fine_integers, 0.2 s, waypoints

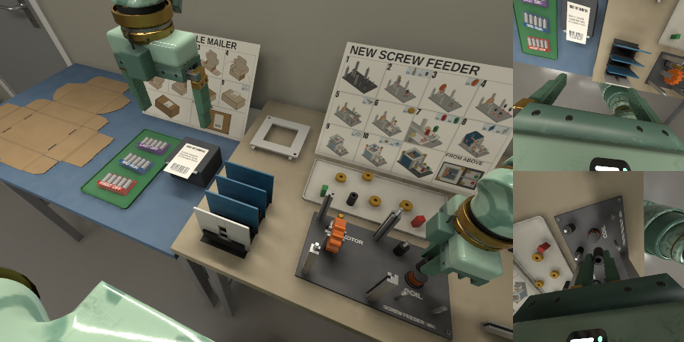R 393 -180 960, 1 0 -100, -100 2 -1, 19. L 394 293 1134, 0 0 -100, 0 -100 0, 110. Base. Camera 132 31 1384, 59 26 -76, 39 -92 0
39277,-18009,95998,-21953,22389,-80,1872,39362,29315,113391,31408,24,-22,11000,0,0,0

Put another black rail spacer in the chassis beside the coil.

35624,-16829,95535,-22298,22144,25,0,39373,29304,113396,31418,16,6,11000,-2,-3,0
